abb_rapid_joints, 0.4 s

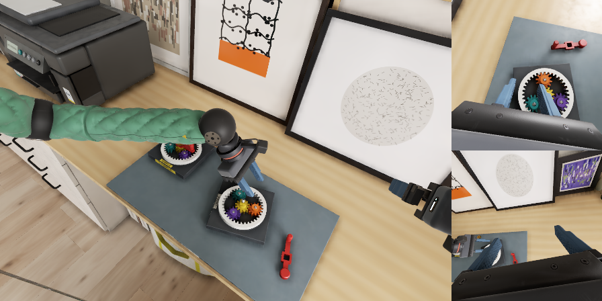R joints 8 79 -17 131 -128 48 38, 663 -406 358, 70 25 -67, 28 -96 -6, 110. L joints 33 24 -58 106 -137 70 -21, 672 -90 90, 21 -48 -85, -97 -18 -14, 45. Torso joints 844. Camera 294 -309 685, 51 44 -73, 68 -74 3
T_ROB_R: MoveAbsJ [8.2,79.0,-17.1,130.9,-128.1,47.5,37.6], vmax, fine, tool0;
T_ROB_R: g_MoveTo 110.0;
T_ROB_L: MoveAbsJ [32.7,23.9,-58.1,105.6,-136.6,70.1,-21.2], vmax, fine, tool0;
T_ROB_L: g_MoveTo 44.9;
Set_torso [844.2];

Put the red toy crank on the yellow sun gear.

T_ROB_R: MoveAbsJ [8.2,79.0,-17.1,131.0,-128.1,47.5,37.6], vmax, fine, tool0;
T_ROB_L: MoveAbsJ [44.5,16.1,-71.4,102.3,-135.1,83.4,-40.5], vmax, fine, tool0;
T_ROB_L: g_MoveTo 45.1;
